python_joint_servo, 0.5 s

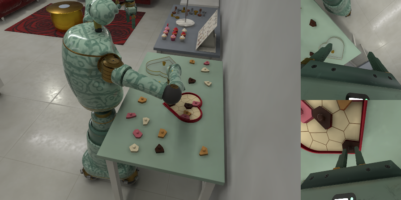R joints 86 52 -98 116 -131 95 100, 410 -228 924, -1 -1 -100, -89 -45 1, 24. L joints 169 60 -137 123 164 -113 86, 334 300 1220, 0 0 -100, 0 100 0, 110. Torso joints 358. Base. Camera -114 -1129 1842, 29 68 -67, 92 -38 1
right.servo_j([1.497, 0.910, -1.708, 2.022, -2.288, 1.650, 1.744])
right.gripper.move(0.024)
left.servo_j([2.952, 1.045, -2.385, 2.140, 2.855, -1.970, 1.505])
left.gripper.move(0.110)
torso.move(0.358)
base.move(0.000, 0.000, 0.000)

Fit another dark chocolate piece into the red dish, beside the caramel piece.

right.servo_j([1.507, 1.227, -1.728, 2.223, -2.292, 1.632, 1.602])
right.gripper.move(0.038)
